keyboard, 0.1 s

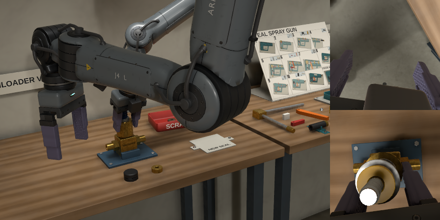R -143 461 1217, -20 93 31, 84 0 54, 50. L -220 350 828, 0 100 0, 34 0 94, 94. Base. Camera 1421, -2 33 94, 100 5 0

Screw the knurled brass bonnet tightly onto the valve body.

R> a2 e12 x10
